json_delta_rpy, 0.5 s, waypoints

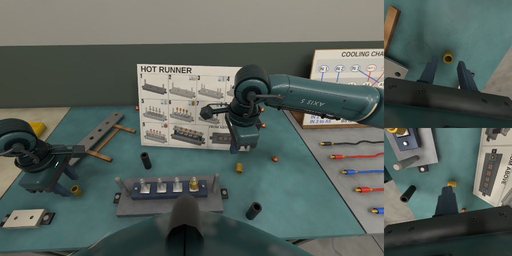R 389 -133 134, 1 -3 -100, 100 7 1, 0. L 334 347 56, 0 0 -100, -100 -1 0, 40. Base. Camera 110 -3 507, 70 -2 -71, -3 -100 0

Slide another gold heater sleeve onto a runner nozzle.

{"right": {"position": {"x": -2.5, "y": -32.7, "z": -27.4}, "rotation": {"roll": -13.4, "pitch": -1.0, "yaw": 29.5}, "grip": 0.36}, "left": {"position": {"x": 0.1, "y": 0.3, "z": 0.1}}, "base": {"forward": -0.2, "left": 0.0, "turn_left": 0.0}}
